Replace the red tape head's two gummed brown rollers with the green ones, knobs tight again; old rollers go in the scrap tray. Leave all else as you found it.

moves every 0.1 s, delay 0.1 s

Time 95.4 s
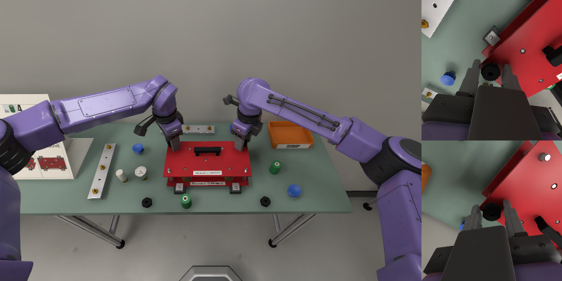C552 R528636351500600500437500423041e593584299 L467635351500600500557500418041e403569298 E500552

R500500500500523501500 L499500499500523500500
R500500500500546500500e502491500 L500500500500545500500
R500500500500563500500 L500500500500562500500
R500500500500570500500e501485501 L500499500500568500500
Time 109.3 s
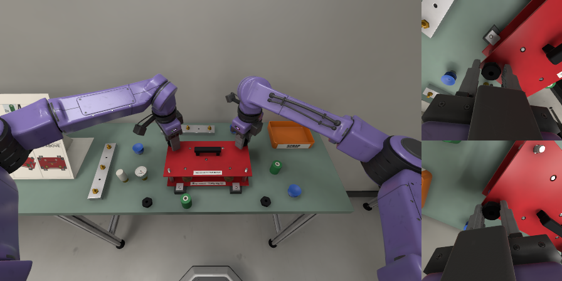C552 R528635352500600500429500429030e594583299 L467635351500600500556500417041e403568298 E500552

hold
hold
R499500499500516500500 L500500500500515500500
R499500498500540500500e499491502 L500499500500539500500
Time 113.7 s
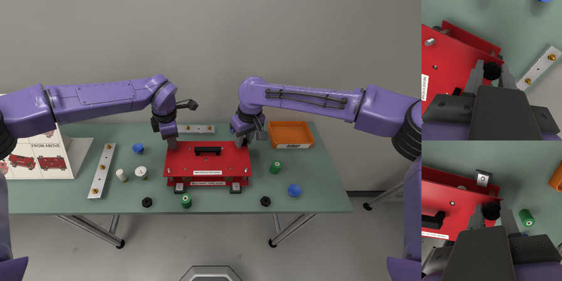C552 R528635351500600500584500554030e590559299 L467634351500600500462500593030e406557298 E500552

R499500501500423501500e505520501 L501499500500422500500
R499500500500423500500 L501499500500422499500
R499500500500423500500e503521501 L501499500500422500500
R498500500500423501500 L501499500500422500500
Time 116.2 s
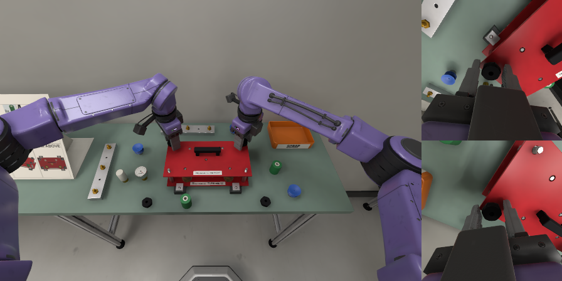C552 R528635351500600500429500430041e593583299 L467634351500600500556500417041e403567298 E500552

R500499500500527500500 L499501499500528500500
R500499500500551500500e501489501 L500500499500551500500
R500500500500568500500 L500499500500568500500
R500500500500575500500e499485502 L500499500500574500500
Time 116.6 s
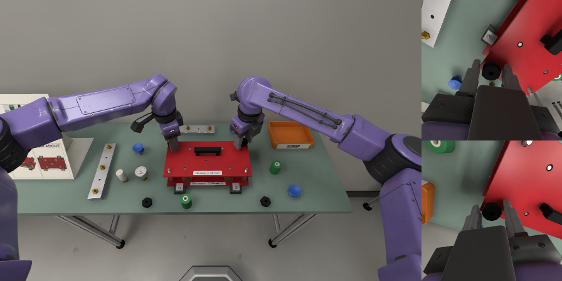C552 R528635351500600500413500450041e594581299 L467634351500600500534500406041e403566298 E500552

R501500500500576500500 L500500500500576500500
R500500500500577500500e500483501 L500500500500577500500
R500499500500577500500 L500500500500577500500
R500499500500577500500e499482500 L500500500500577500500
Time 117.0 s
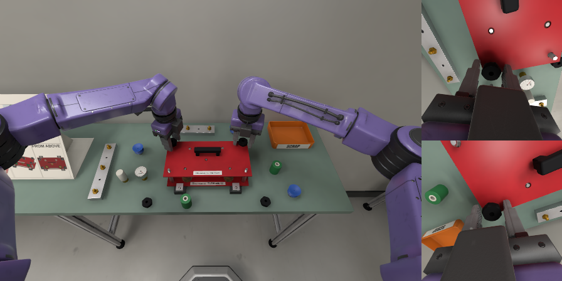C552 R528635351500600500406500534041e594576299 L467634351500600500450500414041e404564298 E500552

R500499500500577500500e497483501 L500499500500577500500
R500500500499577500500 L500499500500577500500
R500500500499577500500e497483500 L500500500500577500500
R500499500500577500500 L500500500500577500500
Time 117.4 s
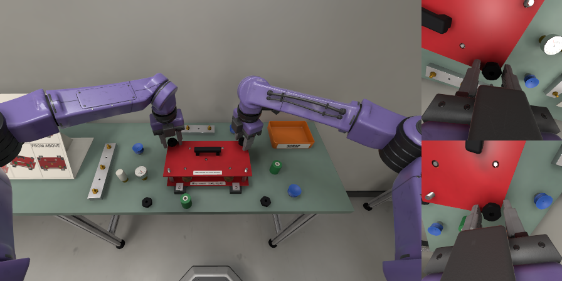C552 R528634351500600500468500595041e593569300 L467634351500600500401500485041e405561298 E500552

R500499499500577500500e496483500 L500500500500577499500
R500500499500577500500 L500500499500577499500
R500500500500577500500e495483499 L500500500500577500500
R500499500500577500500 L500499500500577500500
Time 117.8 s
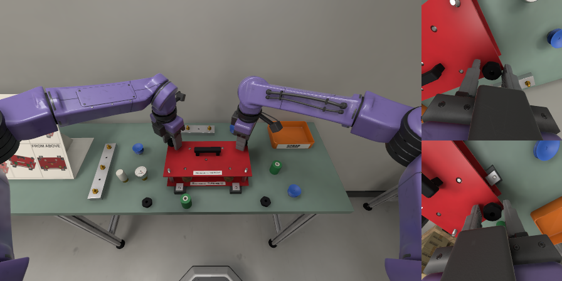C552 R528635351500600500554500584041e592563300 L467634351500600500426500568041e405559298 E500552

R500499500500577500500e493481499 L500499500500577500500
R500499500500577500500 L499500500500577500500
R500500500500577500500e492481498 L500500500500577500500
R500500500500577500500 L500500500500577500500
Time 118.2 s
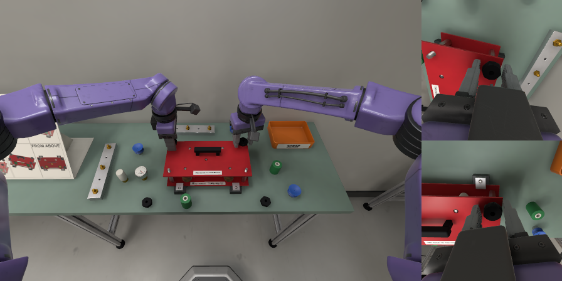C552 R528635351500600500599500511041e589556299 L467634351500600500506500600041e406557298 E500552

R500500500500577501500e490480497 L500500500500577500500
R500499500500577500500 L500500500500577500500
R500499500500577500500e486478496 L500500500500577500500
R500499500500571500500 L500499500500571500500
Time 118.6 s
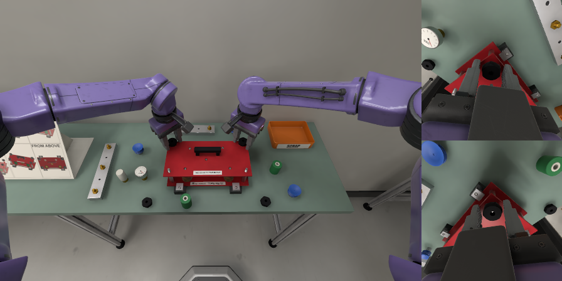C552 R528635351500600500571500429041e585549298 L467634351500600500582500558041e406556298 E500552

R500500500500550500500 L500499500500550500500
R500500500500526500460 L500500500500526500460
hold
hold
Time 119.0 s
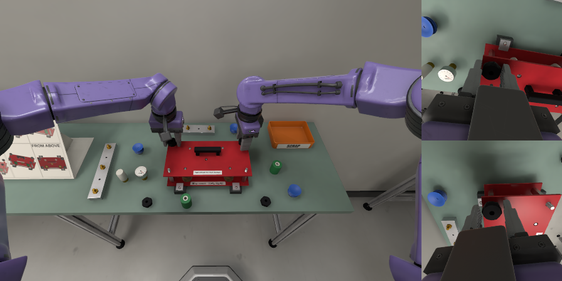C552 R528634351500600500513500401030e581543298 L467634351500600500600500496031e407555298 E500552

hold
R501500500500494500500e504504501 L501500499500495500500
R501500500500473500500 L501500499500473500500
R501500500500449500500e514517503 L501500499500449500500
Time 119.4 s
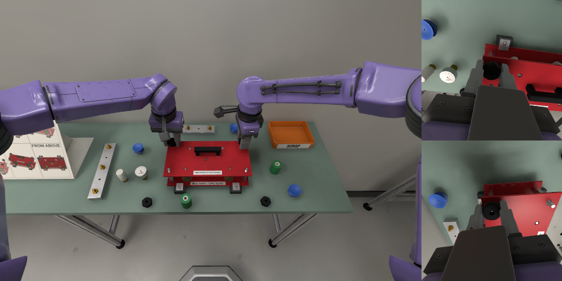C552 R528635351500600500513500401030e581544298 L467634351500600501600500496030e407555298 E500552

R501499500500433500500 L501500499499432500500
R501499500501426500500e516523503 L501500499499426500500
R500499501500424501500 L501500499500424500500
R500499501500423501500e513524503 L501500499500423500500
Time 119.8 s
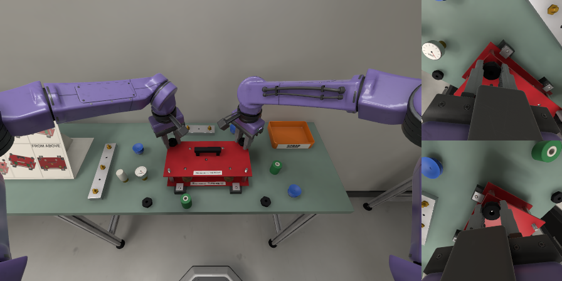C552 R528635351500600500571500430030e586549298 L467634351500600500581500558030e407555298 E500552

R500499501500423501500 L501500499500422500500
R500499501500423501500e511523502 L501500499499422500500
R499499501500423501500 L501500499499422500500
R499499501500423501500e508522501 L501500500500422500500e498508501
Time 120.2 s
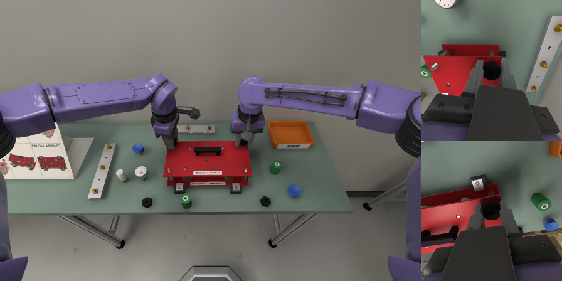C552 R528635351500600500599500512030e590557299 L467634351500600500506500600030e406557298 E500552

R499499501500423501500 L501500500500422500500
R499499501500423501500e506522501 L501500500500422500500
R498499501500423501500 L501500500500422499500
R498499501500422501500e505521500 L501500500500422500500
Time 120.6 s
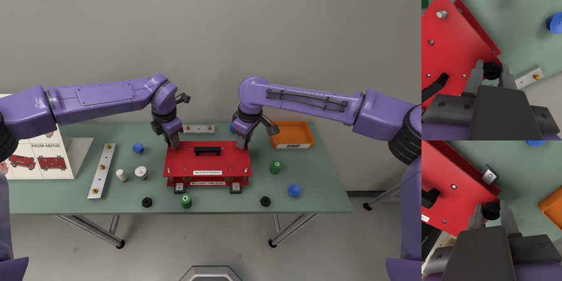C552 R528634351501600500553500585030e592563300 L467634351499600500426500567030e405559298 E500552

R498499500500422501500 L501500500500423500500
R498499500500423501500e502520501 L501500500500423500500
R498499500500423500500 L501500500500423500500
R498499499499423500500e501519501 L501500500500422500500
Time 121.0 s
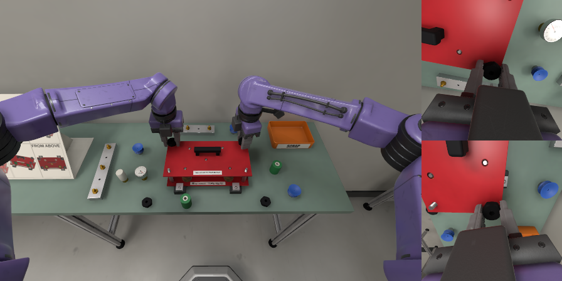C552 R528635351501600500457500590030e594571299 L467634351500600500403500474030e404561298 E500552

R498499499499423500500 L501500500500422500500
R498499499499423500500e500520500 L501500500500422500500e498506500
R499500499500423500500 L500500500500422500500
R499500499500422501500e500520499 L500500500500423500500e498510501
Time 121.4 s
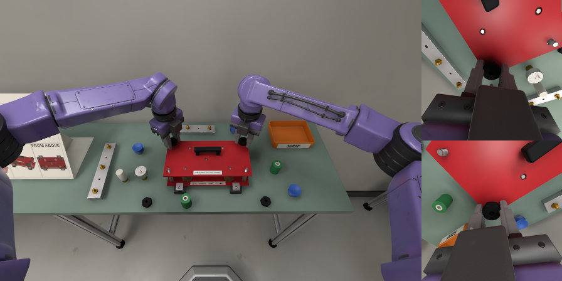C552 R528634352501600500406501534030e594575300 L467633351500600500450500413030e404563298 E500552

R499501499500422501500 L500500500500423500500
R500500499500428500500e499517499 L500500500500429500500
R500498499500450500500 L500498500500450500500
R500497499 L500497499
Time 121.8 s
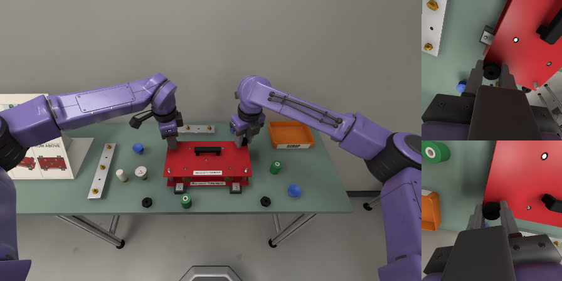C552 R528634351500600501414500448030e594581299 L467634351500600500536500407030e403566298 E500552

hold
hold
L500498500500499500500
hold
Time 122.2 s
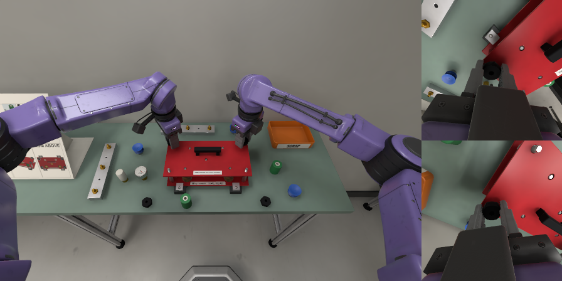C552 R528633351500600500428500430030e594582299 L467633351500600500556500417030e403566298 E500552

L500499500
hold
R500495499500502500500 L500495500500504500500
R500489499500505500500 L500488500500510500500
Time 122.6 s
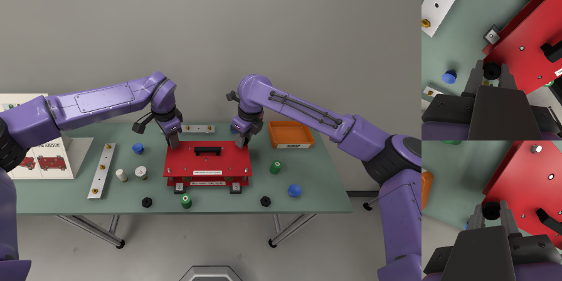C552 R528633351500600500428500431030e594582299 L467633351500600500556500417030e403566298 E500552

R501482499500515500500 L500481499500524500500
R501478499500528500500e501483501 L500478498500541500500
R500479495500540500500e501481501 L500480494500555500500
R500483490499547500500e506480498 L499484489500562500500
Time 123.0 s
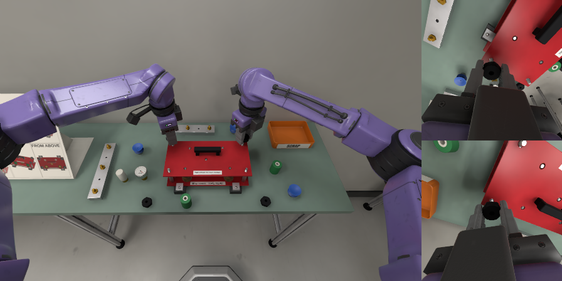C552 R528627351500600501412500452030e594577299 L467626351500600500519500402030e403562297 E500552

R500489483499551500500e509480495 L498490483500565500500e496489496
R502494477499553500500e512480493 L498495478500567500500
R502497473500554500500e513481492 L497498475500567500500
R502499471500554500500e515483490 L497499473500567500500
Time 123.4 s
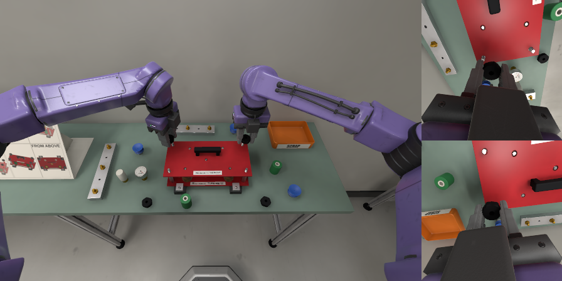C552 R528624345500600500400500503030e597572298 L466624345500600500454500411030e401559295 E500552

R501499471499554500500e512482491 L497499473500567500500
R502500471499553500500e511483491 L497500473500567500500
R501500471499553500500e510483491 L497500473500567500500
R502500471499554500500e509484491 L497500474499567500500
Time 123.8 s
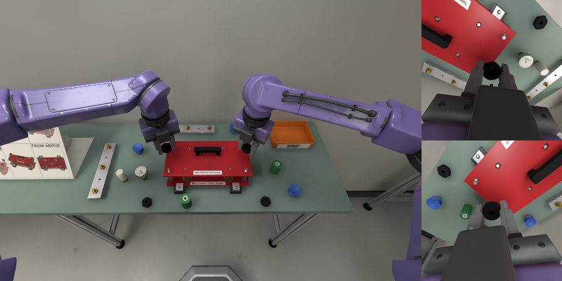C552 R528624336500600501420499561030e601566295 L465624336500600500405500469030e396556292 E500552

R501500470499554500500e508483491 L497500473499567500500
R502499471499554500500e509483490 L497500473499567500500
R502500471499554500500e507482490 L497500473500567500500
R502500471500554500500e506482490 L497500474500567500500
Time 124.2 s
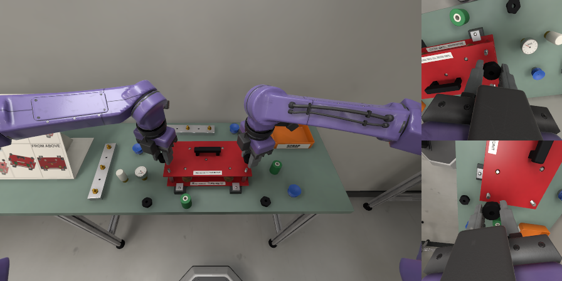C552 R529624326500600500471500596030e604561291 L464624327500600500411500545030e392554288 E500552

R501500471500554500500e506482490 L497499473500567500500
R501499471499553500500e505482490 L497499473499567500500
R501500472499553500500e505483490 L497500473499567500500
R502502473499554500500e503482490 L497500474499567500500
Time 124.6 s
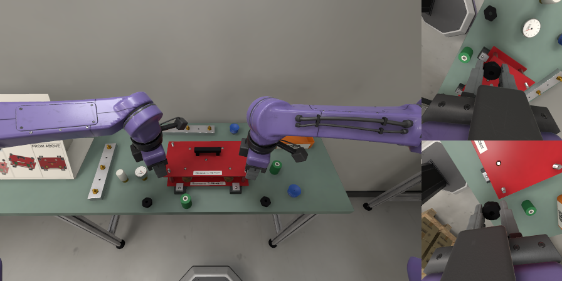C552 R529624317500600500532500595030e607555288 L463624319500600500468500595030e389552284 E500552

R501506477499554500500e501485493 L497501475499567500500
R501510481499554500500e499487495 L498503477500567500500
R501516487499554500500e496491499 L498508482500567500500
R500521493500554500500e494493502 L499513487500567500500
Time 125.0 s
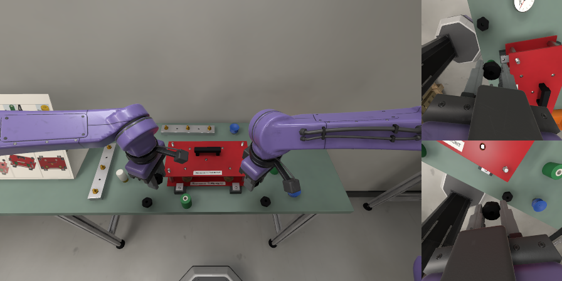C552 R530627309500600500582500558030e607550285 L462625310500600500544500590030e387551281 E500552

R500528497500548500500e491498506 L499518492499567500500
R500535499500539500500e491504509 L500522495499567500500
R500542500500526500500e493512512 L500530498500559500500
R500548500e492520515 L500540499500545500500
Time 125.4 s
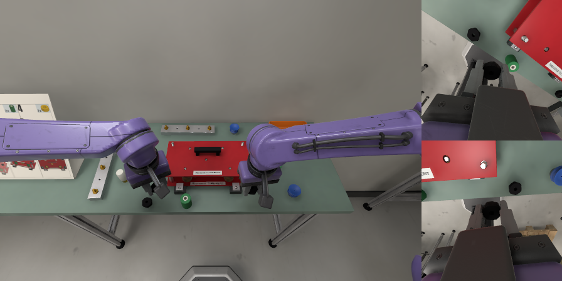C552 R530636308500600499600500508030e605548287 L462631308500600500594500533030e386551281 E500552

R500548500e492523515 L500549500500529500500
R500543500e493522513 L500555500
R500534500e494518510 L500552500
R500525500e496514507 L499542499
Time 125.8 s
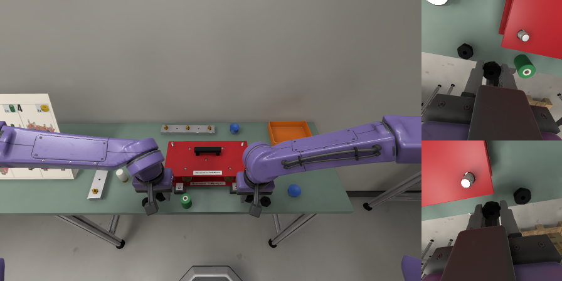C552 R530652308500600499600500500030e602555292 L462647307499600499600501501030e389556285 E500552

R500518500 L500530499
R500514499 L500521499
R500509499 L500513500
L500507500
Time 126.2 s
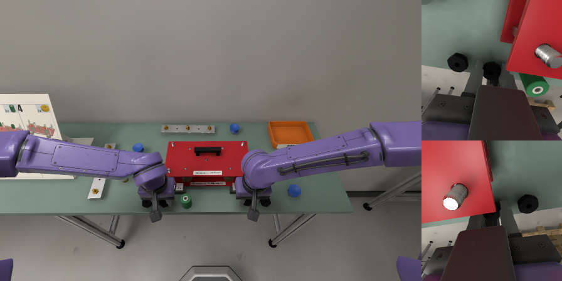C552 R530658308500600499600500501030e600559294 L462658307500600500600500500030e391561289 E500552

hold
hold
R500500500500500500515 L500501500500500500514
hold
hold
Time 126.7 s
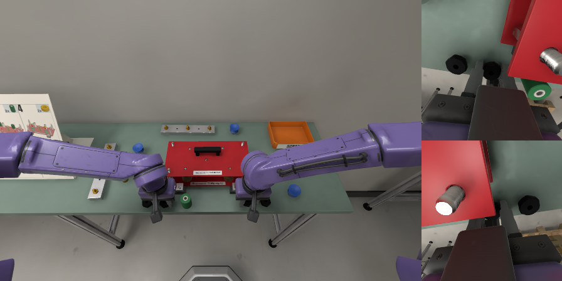C552 R530659308500600500600500501036e600560295 L462659308500600500600500500036e392562290 E500552

hold
hold
R500496500 L500493500
R500491500 L500484500
R500482500 L500470500
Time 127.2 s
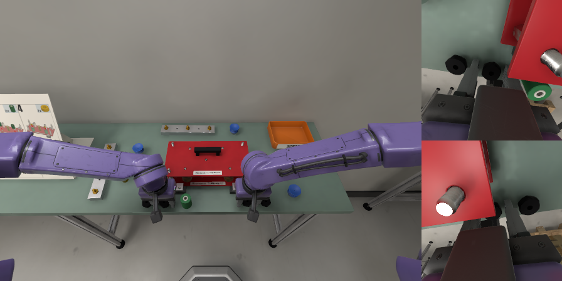C552 R530659308500600500600500501045e600560294 L462658307500600500600500500044e392562290 E500552

R500475500 L500459499
R500468500e507484490 L500450500
R500464499e508484489 L500446499
R500462499e508483488 L500444500500496500500
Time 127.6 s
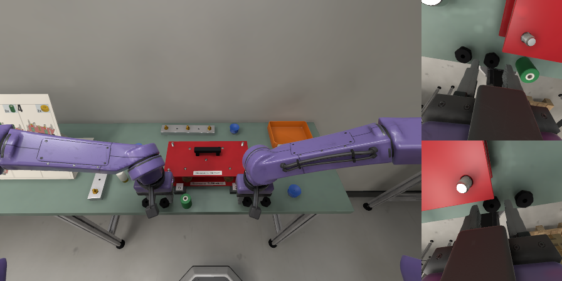C552 R530651308500600500600500501045e601555292 L462646307500600500600500501044e389556286 E500552

R500461500e508481487 L501442500500488500500
R500462500500499500500e506482487 L507446507500474500500
R500461500500497500500e506483487 L517454516499461500500
R502460500500491500500e507485486 L530468528499454500500
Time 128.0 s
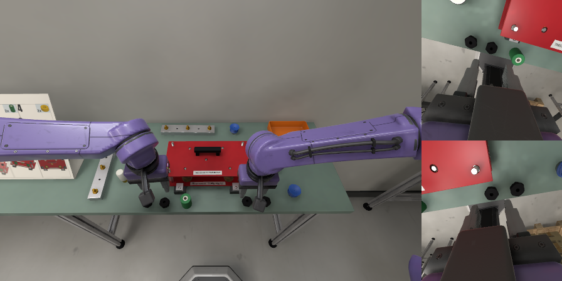C552 R530638308500600500600500501045e604549288 L463627308500600501599500513044e387549280 E500552

R505458502500484500500e510488485 L540482538499452500500
R515465504499478500500e517496482 L547493544500453500500
R527476507499475499497e524506479 L549498546500454500500
R537487509500474499500e530515475 L550500546501455500500
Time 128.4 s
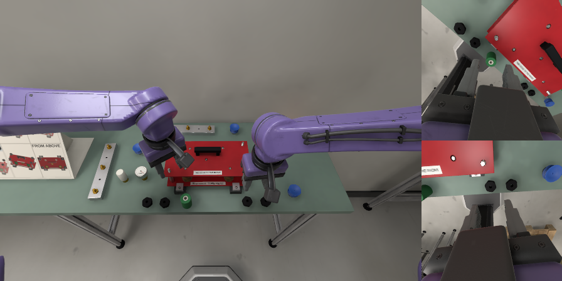C552 R531625308500600500599500516045e608545282 L474619319500600500579501562044e398545289 E500552

R543494510500475500500e532520472 L550501546501455500500
R545498510500476500500e531522471 L546507543501454500500
R546500511500477499500e528523472 L540516538501453499500
R542504510500477499500 L529527528501461499500
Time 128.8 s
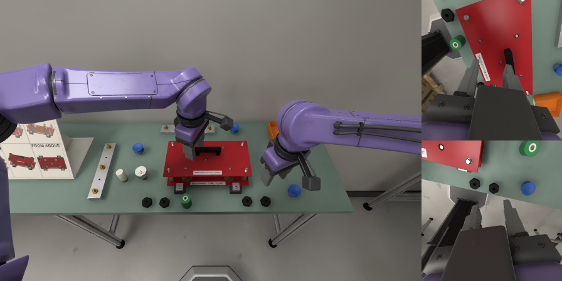C552 R544621311499600500590501544042e618551273 L490619334499600499537501593044e417547299 E500552

R536508509500478499497 L516534516501473499500
R525512506500482499500 L505535507
R514513503500486499500 L500531502
R506511501500491499500 L499522500
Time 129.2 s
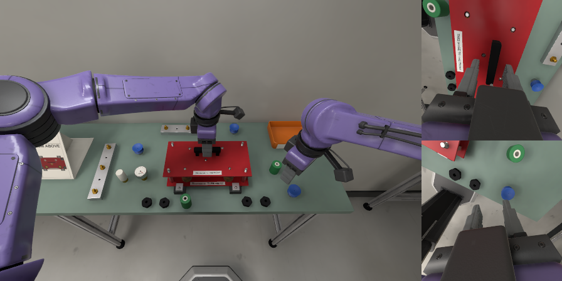C552 R557624314499600500576501565039e625558266 L497629341500600499501501600044e425553303 E500552

L500512500501499500500
L500505500
hold
hold
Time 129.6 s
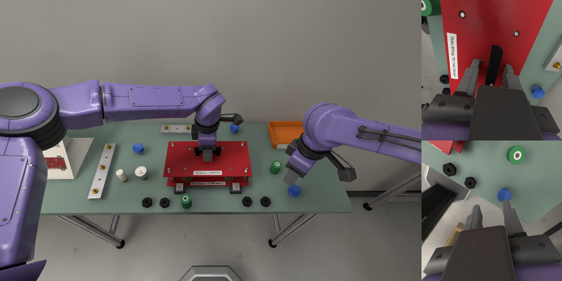C552 R559626315500600500570500571039e625560265 L498634341500600500500500600044e426556304 E500552

hold
L499500500500501500460
L500500500500501500460
L500500500500500500471
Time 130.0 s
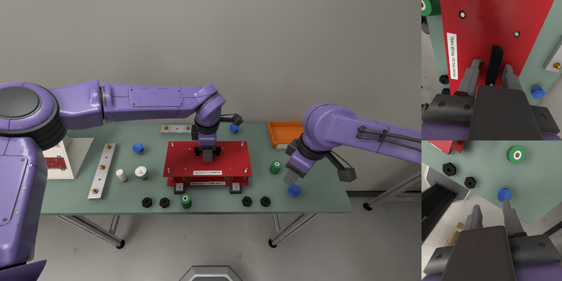C552 R559626315500600500570500571039e625560265 L497635341500600500500500600029e426556304 E500552

hold
L500498499
L500492500
L500485500
L500478500
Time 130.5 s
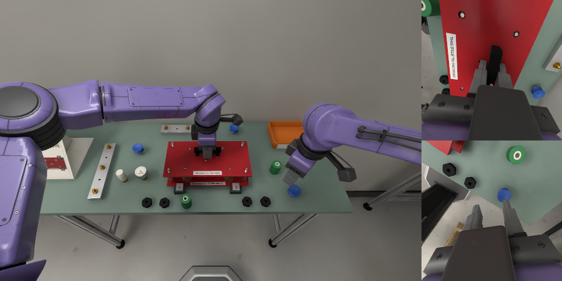C552 R559626314500600499570500571039e625560265 L497634341500600500500500600020e426556304 E500552

L497475498
L486476495
L471480490
L455486486
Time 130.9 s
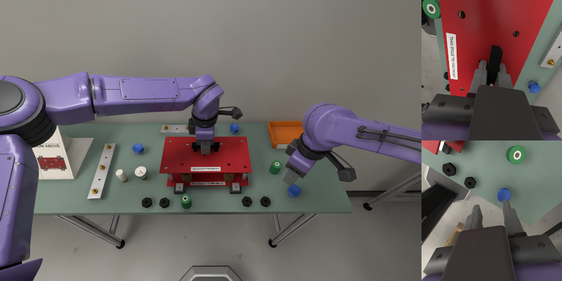C552 R558626314500600500570500571039e625560265 L495627340500600500500500600020e424552303 E500552

L443493482
L437496479
L435498478
L435498478
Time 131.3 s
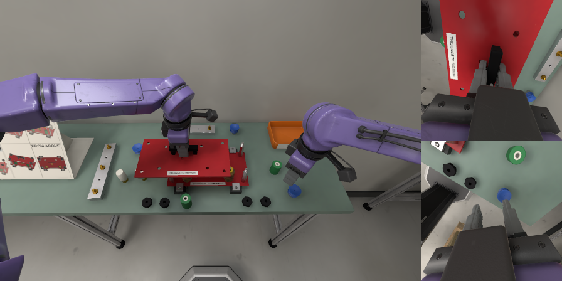C552 R559626314500600499570500571039e626560265 L477625335500600501500499600020e408550296 E500552

R499500500 L435499478
R491501502 L435499478
R480501506 L435499478
R464502510 L435498479
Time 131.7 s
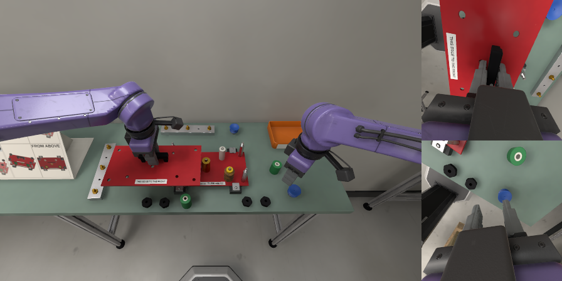C552 R557627315500600499570500571039e625559266 L455625328500600501500499600020e389550283 E500552

R451503514e467485543 L435498479
R442504517e458486548 L435499479
R437504518e451489549 L437499479
R436504519e446491546 L445499481
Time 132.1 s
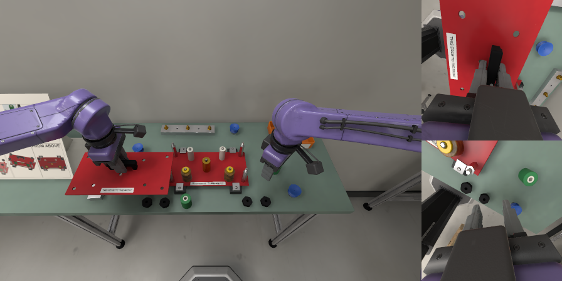C552 R542628320501600499571500571039e615554279 L433624321500600501500499600020e375555265 E500552

R437504517e447494540 L454499483
R445504515e453497531 L467499488
R456503512e461500523 L478499492
R471502509 L487499495
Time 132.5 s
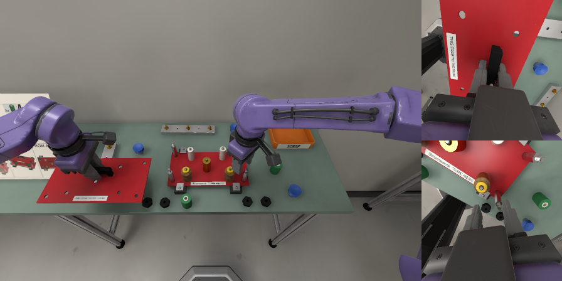C552 R522629326501600499571500571039e598552293 L418625316500600500500500600020e368565250 E500552

R484501505 L492498496
R493500502 L496498498
hold
hold
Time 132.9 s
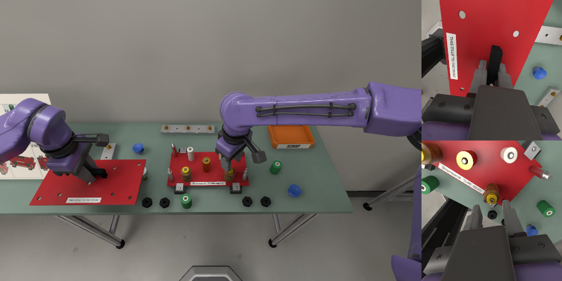C552 R516629327501600499571500571039e590552297 L415625315500600500500500600020e367569247 E500552

L500498499
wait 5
R501499499 L501497499
hold
hold
hold
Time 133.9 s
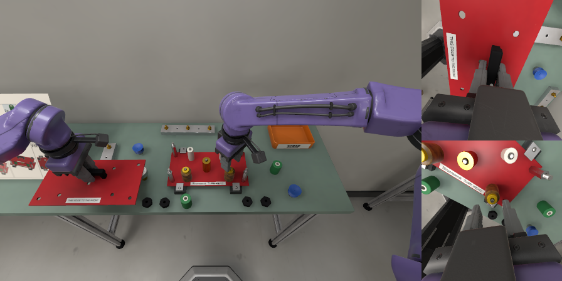C552 R516629327500600500571500571039e590552297 L415624315500600500500500600020e367569247 E500552

R501502500
R501511500
R501522500
R500528500
